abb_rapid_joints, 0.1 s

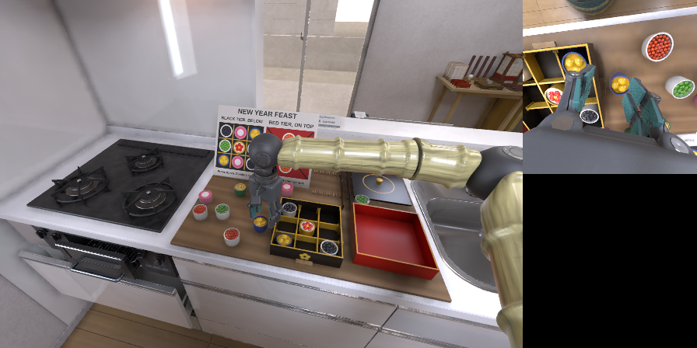R joints 94 26 86 112 93 87 -65, 621 61 114, -1 0 -100, 48 88 0, 58. Torso joints 641. Base. Camera 136 10 652, 78 10 -61, 13 -99 0
MoveAbsJ [93.9,25.7,86.4,112.0,92.8,87.0,-65.5], vmax, fine, tool0;
g_MoveTo 58.3;
Set_torso [640.8];
Set_base [0.0,0.0,0.0];

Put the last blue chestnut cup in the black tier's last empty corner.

MoveAbsJ [93.4,23.3,85.9,110.0,91.8,86.2,-71.1], vmax, fine, tool0;
